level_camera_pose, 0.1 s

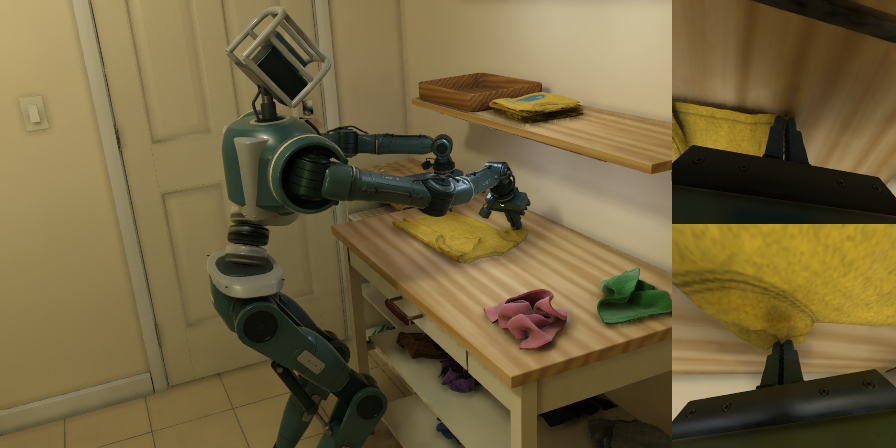R 454 725 1898, 34 87 36, -74 1 67, 3. L 283 729 2095, 2 100 1, 94 -3 34, 4. Base. Camera 1524, -3 33 94, 100 9 0
R613681725534587536426501567003 L571682774502600501594497534004 B500500500

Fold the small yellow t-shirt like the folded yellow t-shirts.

R612678724536587535429501570000 L570682774506600502594494534003
